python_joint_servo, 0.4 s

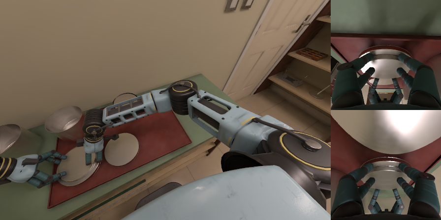R joints 76 1 -96 80 -98 55 81, 412 181 44, 1 45 -89, -100 2 0, 52, tips 19 -34 131, 19 34 131, -19 34 131, -19 -34 131. L joints 80 80 -100 104 -69 62 13, 414 308 45, -1 -46 -89, 100 -2 0, 51, tips 18 33 131, 19 -34 131, -19 -34 131, -19 34 131. Torso joints 672. Base. Camera 120 -32 566, 56 -28 -78, -45 -89 0
right.servo_j([1.330, 0.012, -1.677, 1.400, -1.719, 0.963, 1.405])
right.gripper.move(0.052)
right.move_thumb(0.019, -0.034, 0.131)
right.move_index(0.019, 0.034, 0.131)
right.move_middle(-0.019, 0.034, 0.131)
right.move_ring(-0.019, -0.034, 0.131)
left.servo_j([1.398, 1.402, -1.745, 1.812, -1.199, 1.091, 0.220])
left.gripper.move(0.051)
left.move_thumb(0.018, 0.033, 0.131)
left.move_index(0.019, -0.034, 0.131)
left.move_middle(-0.019, -0.034, 0.131)
left.move_ring(-0.019, 0.034, 0.131)
torso.move(0.672)
base.move(0.000, 0.000, 0.000)

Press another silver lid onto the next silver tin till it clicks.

right.servo_j([1.325, -0.037, -1.673, 1.342, -1.714, 0.964, 1.395])
left.servo_j([1.392, 1.390, -1.744, 1.835, -1.213, 1.071, 0.253])
left.gripper.move(0.052)
left.move_thumb(0.018, 0.034, 0.131)
